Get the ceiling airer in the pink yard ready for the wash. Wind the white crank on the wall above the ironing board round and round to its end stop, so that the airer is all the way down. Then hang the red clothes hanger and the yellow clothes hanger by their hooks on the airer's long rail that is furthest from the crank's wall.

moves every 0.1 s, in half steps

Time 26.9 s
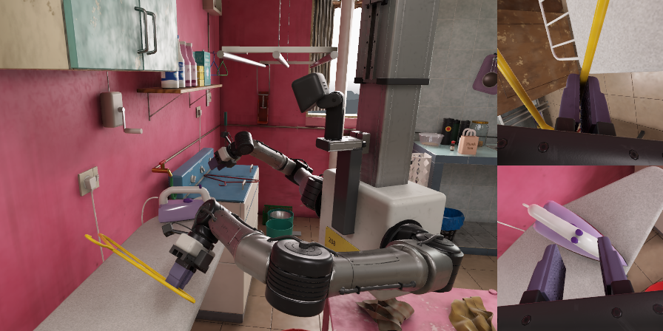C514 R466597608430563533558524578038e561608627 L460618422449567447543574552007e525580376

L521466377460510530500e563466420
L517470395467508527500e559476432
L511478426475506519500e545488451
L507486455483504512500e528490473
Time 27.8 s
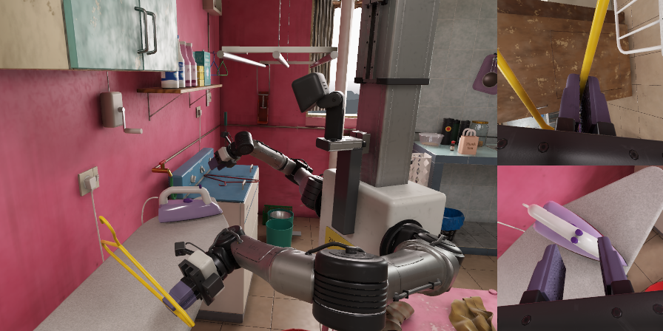C514 R466597608430563533558524578038e561608627 L465611397433538436528592526007e539574361

B498497501
B497494503
B495490505
B493487506
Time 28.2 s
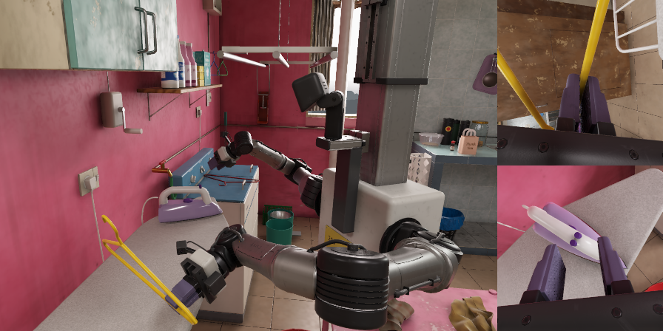C514 R465597610430563532558524578038e560608629 L466611399434538435528592526007e540574363

B491483508
B489480510
B487477511
B486474512
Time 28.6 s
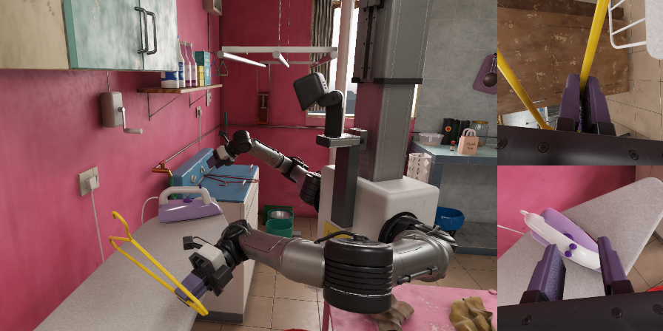C514 R463597616429563531555524580038e557608637 L470611406436538434527592527007e545574371

B484471514
B481468516
B479465517
B477462518
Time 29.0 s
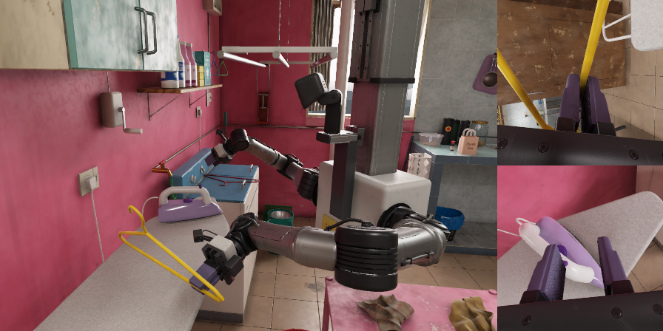C514 R460597625428563527552524582038e553608650 L476611416439538431526592528007e552574384

B474460519
B472457521
L502500501 B470454522
B468453523
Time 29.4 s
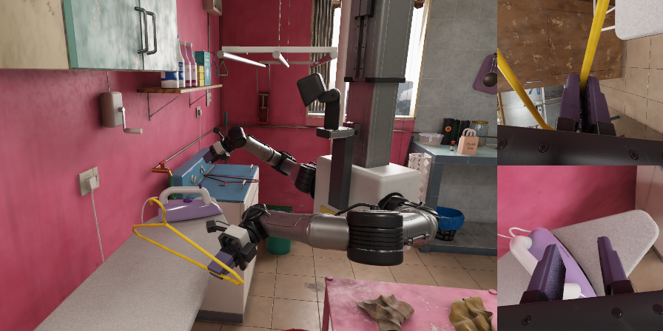C514 R456597636426563523547524585038e547608668 L484611428443538427524592529007e562574402

B465451524
B462450525
B460448526
B458447527
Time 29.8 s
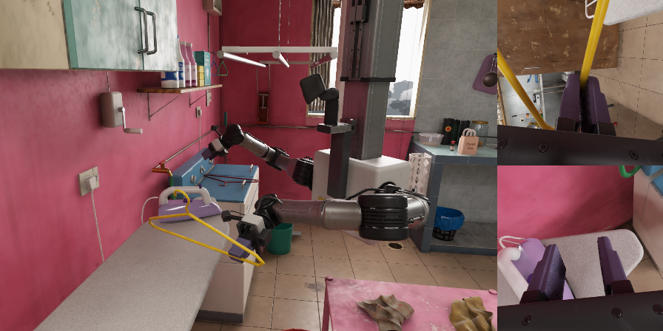C514 R452597652425563518541524588038e541608690 L495611446448538424522592531007e575574425

B455446528
B453446529
B451445529
B448445529
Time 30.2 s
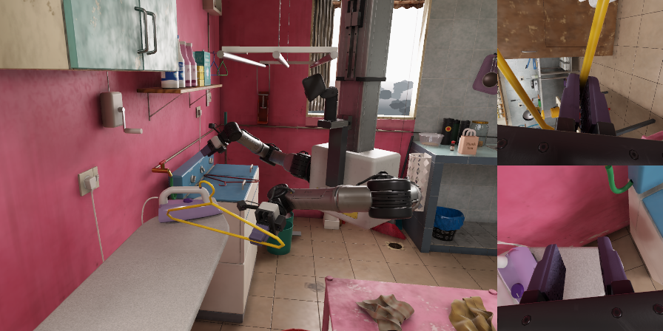C514 R448597671423563511533524591038e534608714 L510611469455538419519592533007e590574453

B446445530
B445446530
B443447531
B441447531
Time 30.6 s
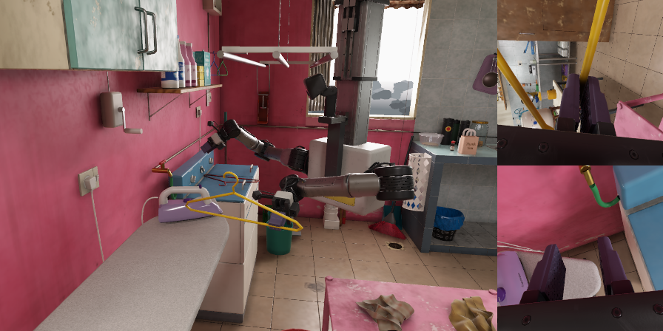C514 R446597688423563504524524594038e527608739 L525611493463538415516592535007e606574484

B439448531
B438450531
B437451531
B437453530
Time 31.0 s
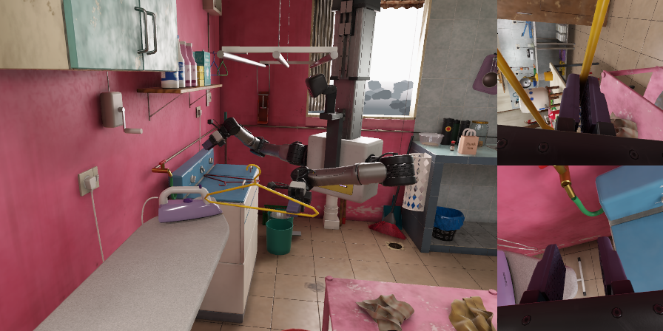C514 R445597706423563497516524596038e521608764 L541611519470538412513592536007e622574517

B437455530
B437457530
B436459530
B437462529
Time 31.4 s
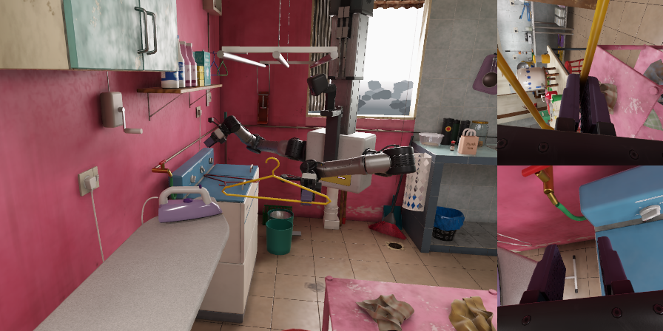C514 R445597723423563490507524597038e515608787 L557611545478538410510592537007e638574550

B437464528
B439466528
B440467527
B441470526
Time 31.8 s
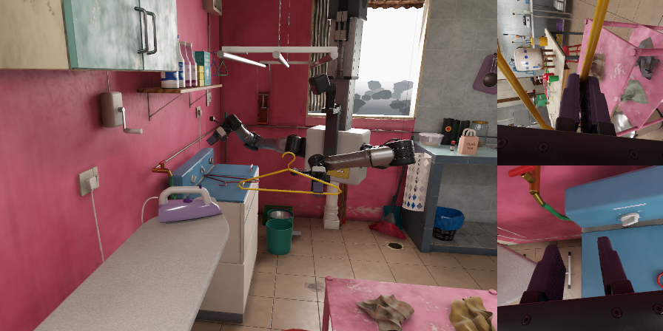C514 R446597736424563485501524597038e511608807 L571611566485538409507592538007e652574581

B443473525
B445475525
B447477524
B449479522
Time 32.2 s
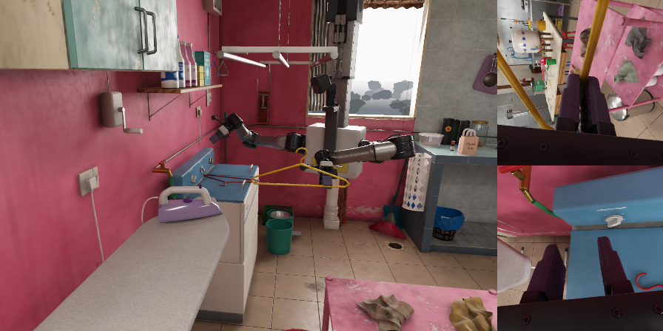C514 R448597750426563479493524597038e508608824 L586611591492538408504592538007e665574609

B452481521
B455483520
B458485519
B461487517
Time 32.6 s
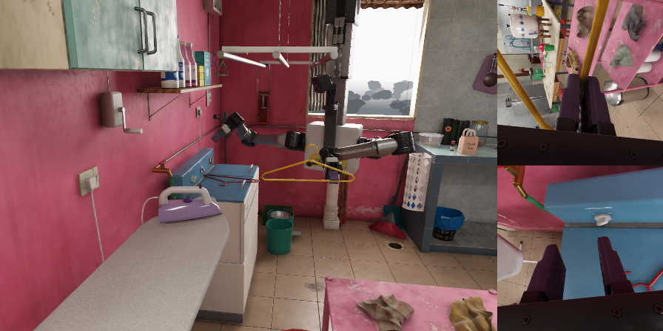C514 R450597758427563475488524596038e505608837 L596611606497538408502592538007e675574632

B464488515
B467490514
B471491513
B475492512
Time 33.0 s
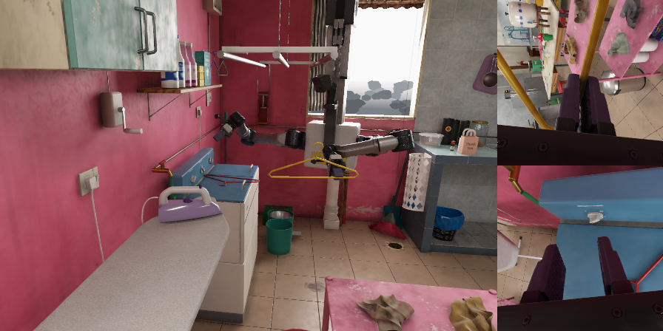C514 R453597766428563472483524596038e504608847 L605611621501538408500592538007e682574648

L500498497499500502500 B478494510
B481496508
B485496506
L500500500 B489496505
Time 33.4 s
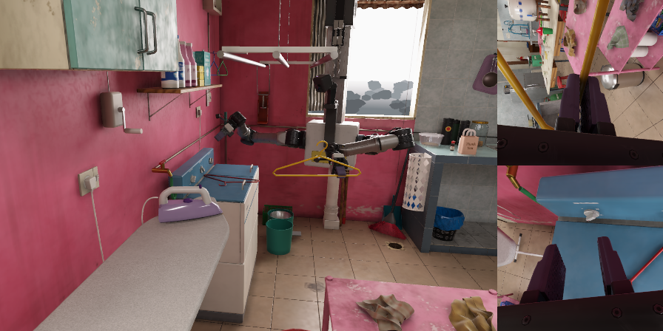C514 R454597769429563470481524595038e503608852 L610611628503538407499593538007e686574658

B492498504
hold
hold
hold
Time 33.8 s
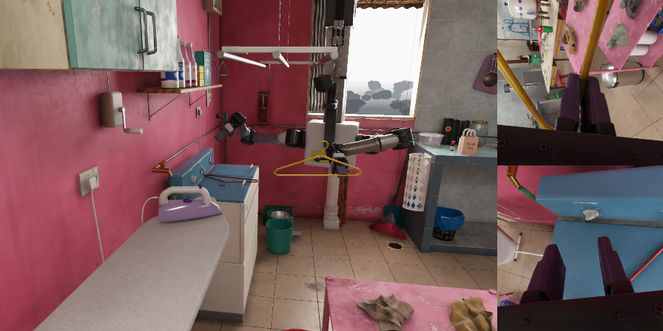C514 R454597770429563470481524595038e503608853 L611611629503538407499593538007e687574660

hold
hold
hold
hold
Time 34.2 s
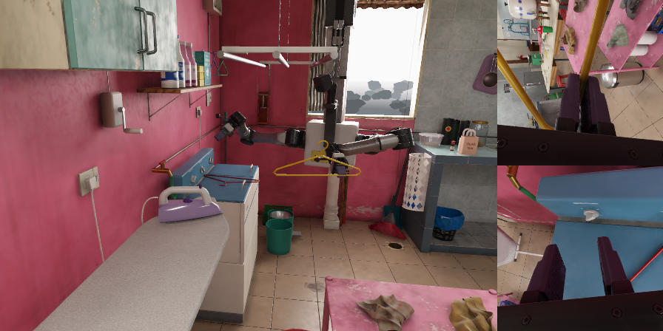C514 R454597770429563470481524595038e503608853 L611611629503538407499593538007e687574660

hold
R500504503501500498500
R509526512503504490500
R521554526504510478500
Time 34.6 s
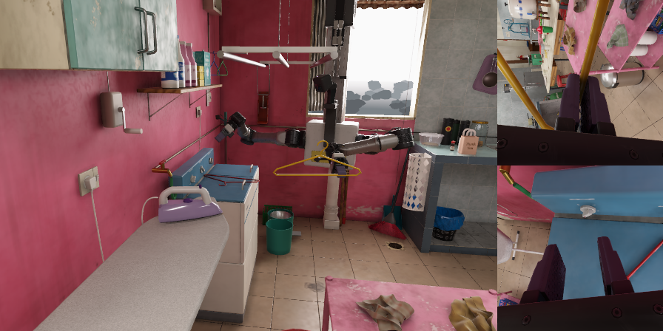C514 R455599771430566471482524596038e504608854 L611611629503538407499593538007e687574660

R534586544507516465500
R548606559508520453500e536516532
R562610567510524447500e542520540
R575602570511524446500e545516540
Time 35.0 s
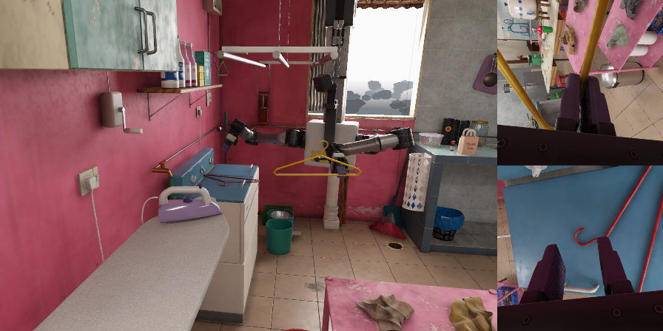C514 R466621783454587485506519598038e511611861 L611611629503538407499593538007e687574660

R585594573512522444500e552500544
R591586575511522446500e559484548
R588572569510522450500e561478549
R575560560508518456500e554464541
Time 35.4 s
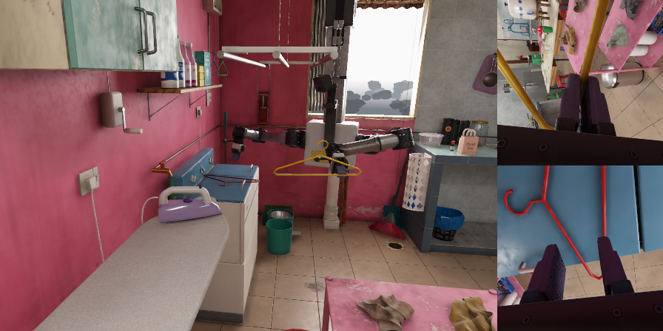C514 R482637797484599496524508597038e523610871 L611611629503538407499593538007e687574660

R554542541506512469500e538468526
R533526525505508481500
R514512511502504491500
R505504504501502496500
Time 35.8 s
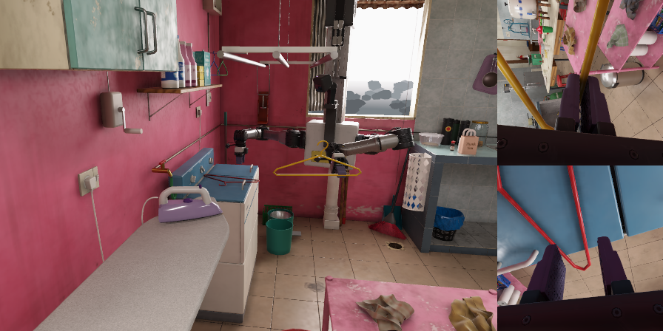C514 R490643803499600500531500595038e529605875 L611611629503538407499593538007e688574660

R500500500
hold
hold
hold
R500520500500500500497
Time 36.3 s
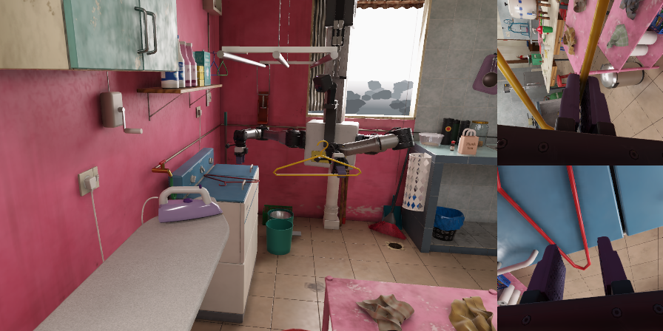C514 R490643803500600500531500595038e528605875 L611611629503538407499593538007e687574660

R498544499500500500495
R500570497e502512501
R500584497e502518501
R500582497499498502497e500520497
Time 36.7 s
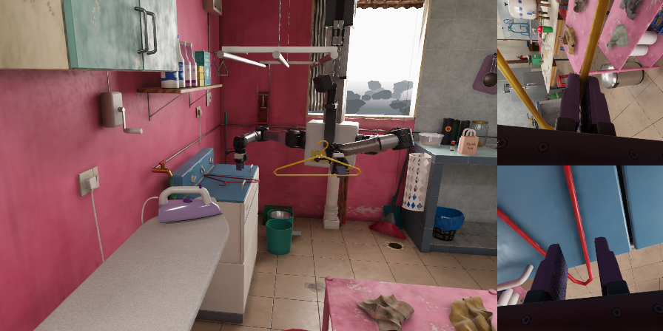C514 R490656803500600500531500595033e528607875 L611611629503538407499593538007e687574660

R498568499499498502496
R500552500500500500500
R500540500
R500526500
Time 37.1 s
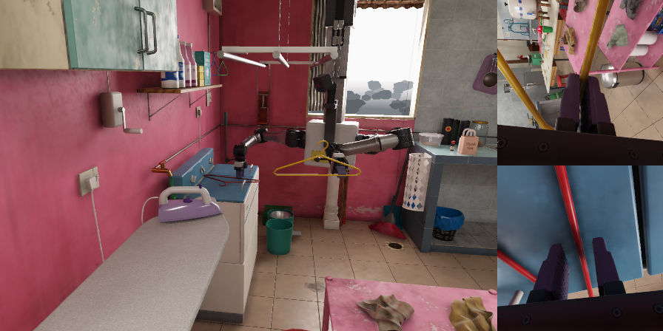C514 R490669802500600500531500595029e527609874 L611611629503538407499593538007e687574660

R500516500
R500508500
hold
hold
R500500500500500500471
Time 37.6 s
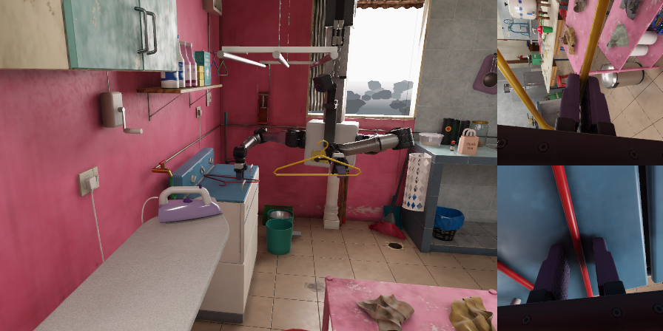C514 R490671802500600500531500595029e527609873 L611611629503538407499593538007e687574660

hold
hold
hold
hold
hold
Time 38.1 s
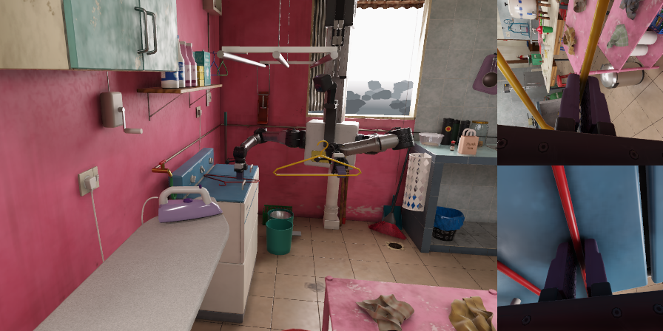C514 R490671802500600500531500595014e527609874 L611611629503538407499593538007e687574660

hold
hold
hold
hold
R510488510e519504512
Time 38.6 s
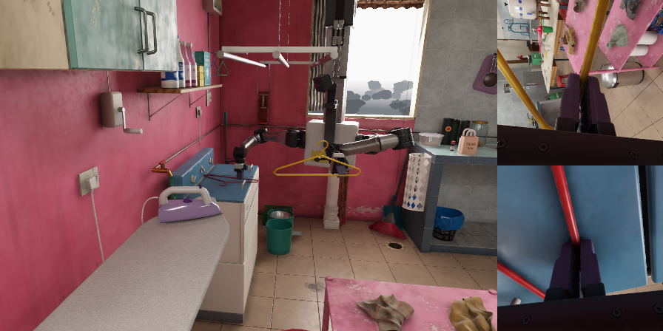C514 R490671803500600500531500595007e527609874 L611611629503538407499593538007e687574660

R518474519
R524446521
R522418517e531478519
R516398502e516482509
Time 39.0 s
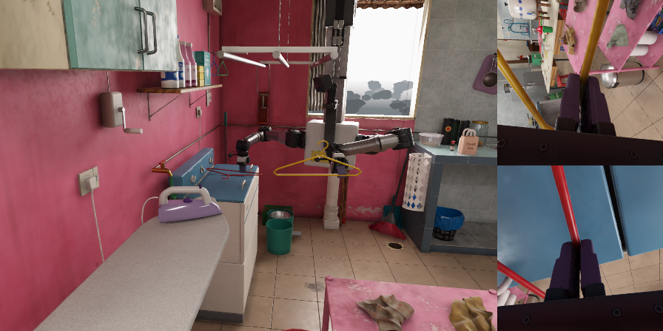C514 R495657806500600500531500595007e534607877 L611611629503538407499593538007e688574660

R511394486e494480501
R508400456497500500500e462480481
R508410430e431486462
R508422400494498501500
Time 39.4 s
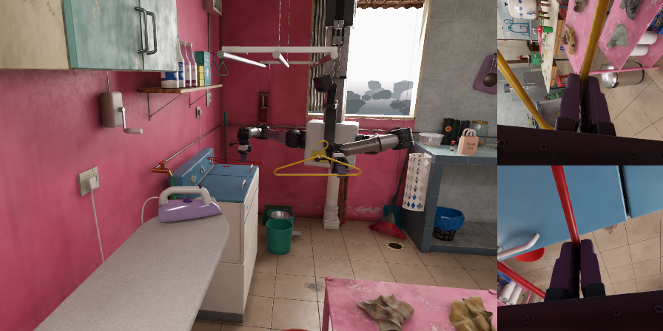C514 R497637796499600499531501595007e527603874 L611612629503538407499593538007e687574660

R508432380494498501500
R508434370494500501500e379480398
R508436368493500502500e383488386
R509436369492498501500e396490376
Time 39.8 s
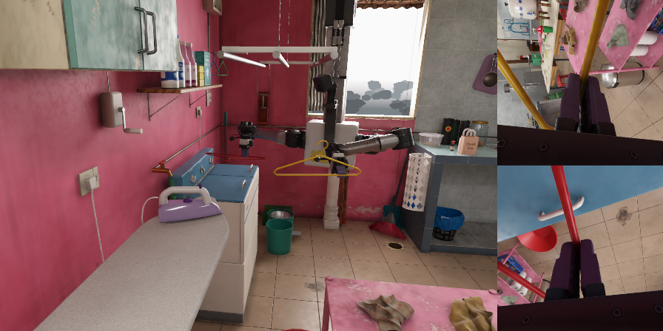C514 R498625773498600495531505595007e504600854 L611611629503538407499593538007e687574660

R510438372492498501500
R509436373493500502500
R510438372494500501500
R510438372494498501500
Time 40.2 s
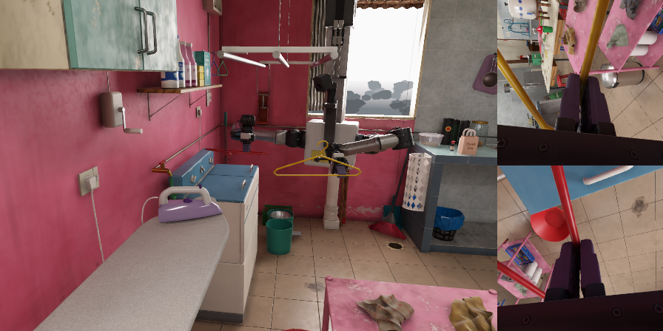C514 R500612747498600491530510595007e487596825 L611611629503538407499593538007e687573660

R509438373492498501500
R509436373490500503500
R510436374492500504500
R517440375490498503500
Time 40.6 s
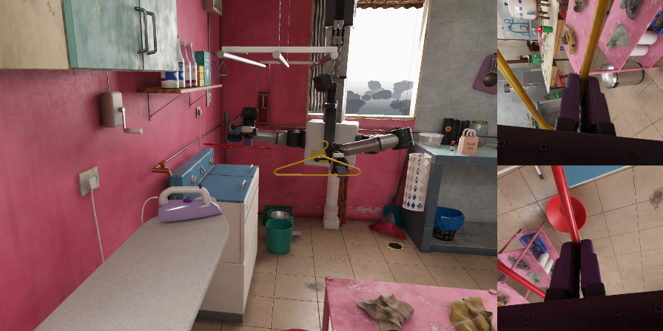C514 R503597717497599485529515594007e482592795 L611611629503538407499593538007e687573660

R529444376486498502500e512458386
R549448384478498506500e519448406
R567450393471498508500e523456414
R583456397466498509500e525468418
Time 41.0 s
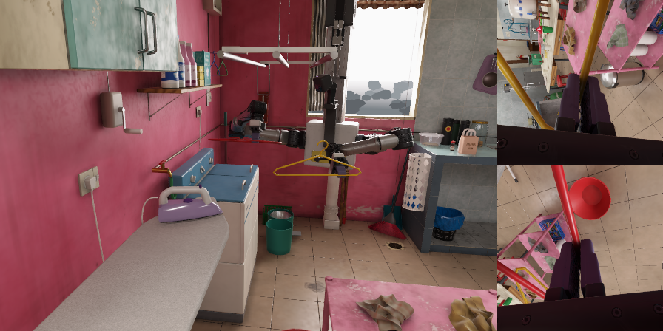C514 R512587696494596473527528592007e485583773 L611611629503538407499593538007e687574660

R593460398461496508500e528474421
R598460398460496510500
R598458401460496510500
R598458401460496510500
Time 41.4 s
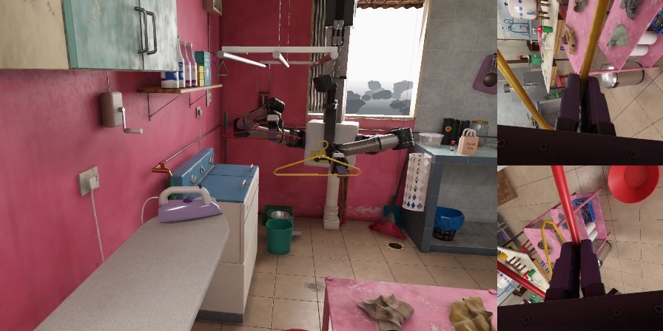C514 R535578672489583445522556580007e492577755 L611611629503538407499593538007e687574660

R599458400458496508500
R599458400458496508500
R598456401460496510500
R597456403460496510500
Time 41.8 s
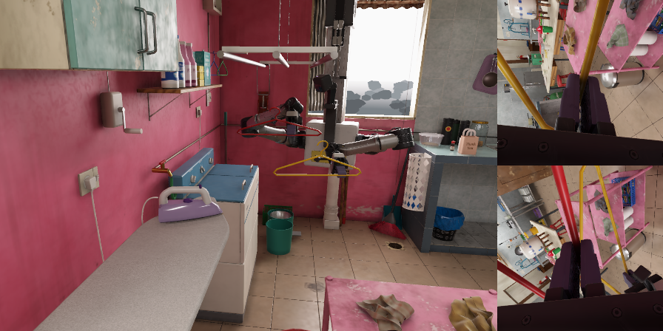C514 R556569651486564424516577562007e504574737 L611611629503538407499593538007e687574660

R597456403460496510500
R598456401460494510500e578486431
R598456401460496510500e585484434
R598454404458496508500e589488440
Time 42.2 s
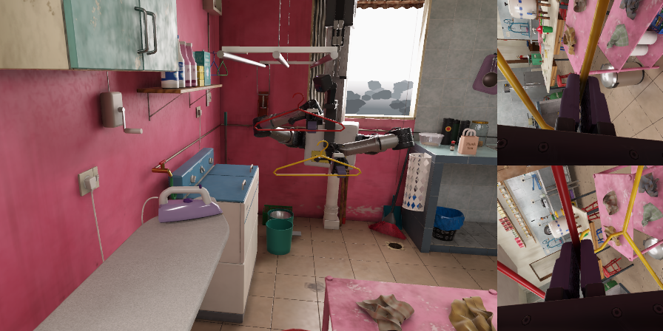C514 R576560631485540410510592539007e521570722 L611611629503538407499593538007e687574660

R598454404457496510500e595494442
R597454406459496511500e602506442
R595452409460496510500e612528439
R583446420466496509500e609522452
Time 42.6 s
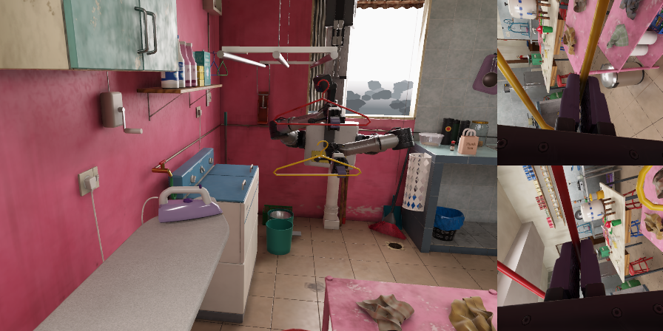C514 R597550611486513402504599513007e544572709 L611611629503538407499593538007e687574660

R565440434471496508500e597498471
R537424458480498507500e576472490
R514414478488500503500e556458502
R499414492e540454510
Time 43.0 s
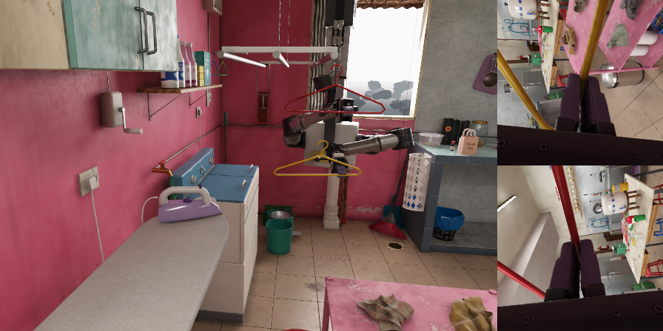C514 R604537604486501401501600501007e561568706 L611611629503538407499593538007e687574660

R494422498
R493444502
R496464502
R497484500499500502500
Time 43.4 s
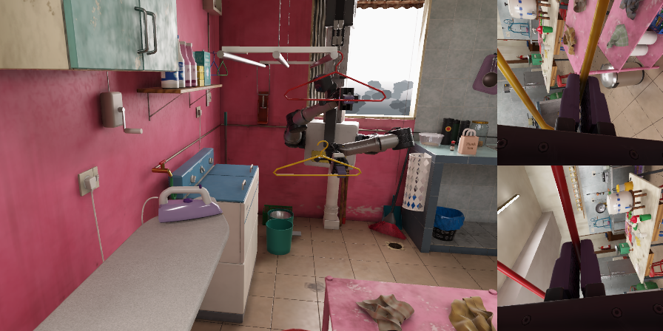C514 R604524603487500401500600500007e567561708 L611611629503538407499593538007e687574660

hold
R497498500
hold
hold
hold
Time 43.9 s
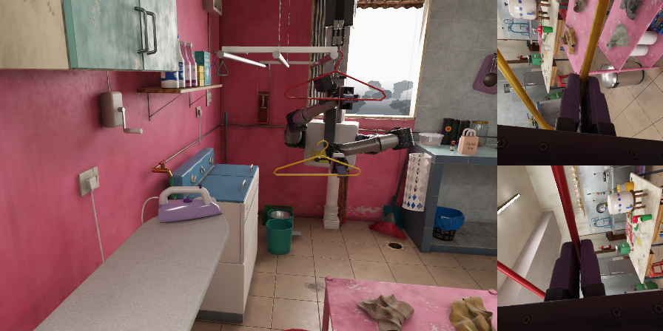C514 R603524604487500401500600500007e567561708 L611611629503538407499593538007e687574660

R489496502
R476494502
R462492504
R458496506
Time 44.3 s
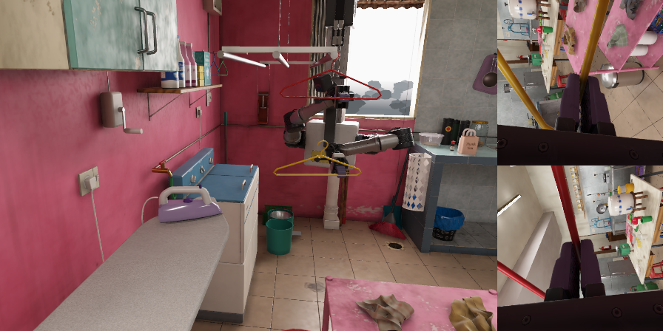C514 R598522604487500401500600500007e563561708 L611611629503538407499593538007e687574660

R455506506
R461520505e454510505
R470528503
R480530503
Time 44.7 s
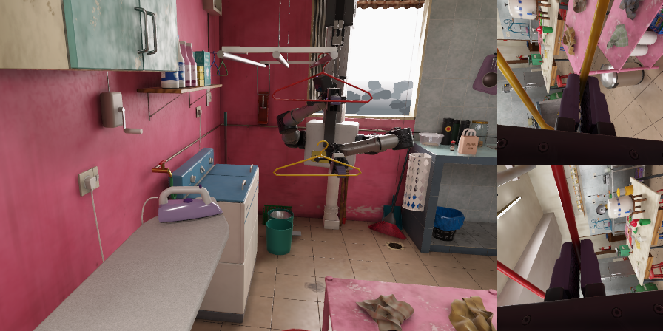C514 R591526605487500401500600500007e554563709 L611611629503538407499593538007e688574660

R490526500
R497518500
R498510499
hold
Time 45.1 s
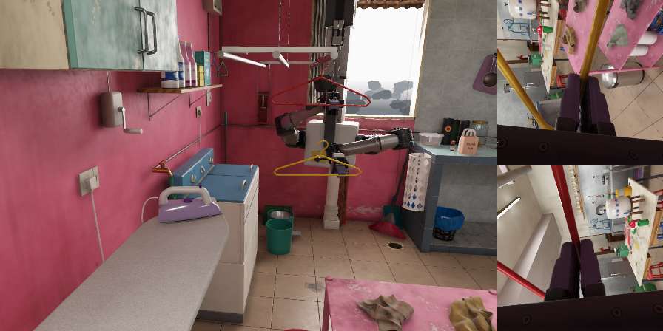C514 R590530605487500401500600500007e551566709 L611611629503538407499593538007e687574660

R500500500
hold
R502500501500500500531
hold
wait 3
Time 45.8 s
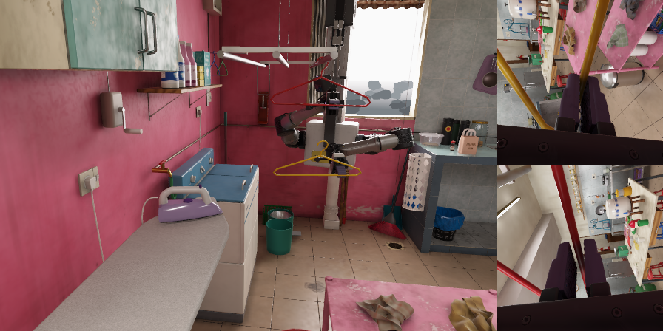C514 R590530605487500401500600500017e551566709 L611611629503538407499593538007e687574660

hold
hold
hold
R500500503
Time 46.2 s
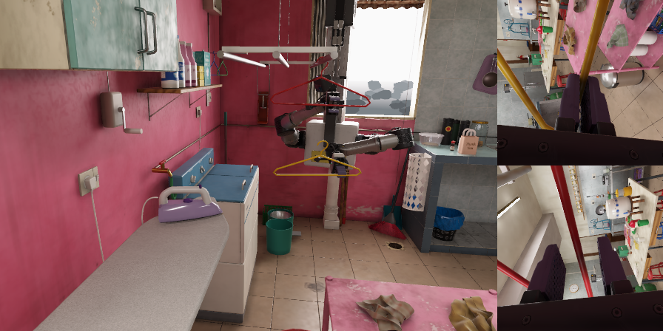C514 R590530605487500401500600500038e551566709 L611611629503538407499593538007e687574660

R502500527
R499502554
R478510581e421506528
R453522595e397512540 L500496500
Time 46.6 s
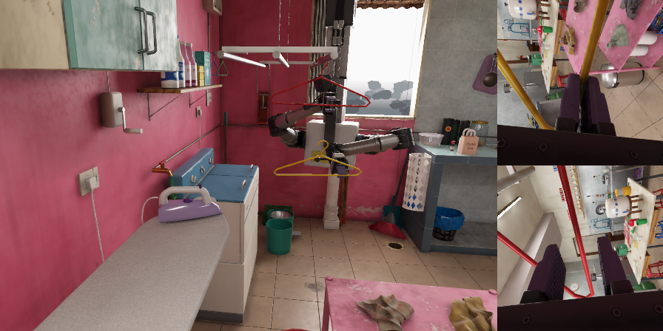C514 R589531615487500401500600500038e542567712 L611611629503538407499593538007e688574660

R429530599e386520551 L507476500494502501500
R417538595e386532557 L514448501490504500500
R410542592e395554556 L526414499484506501500
R408542591e402562559 L532388497479508501500
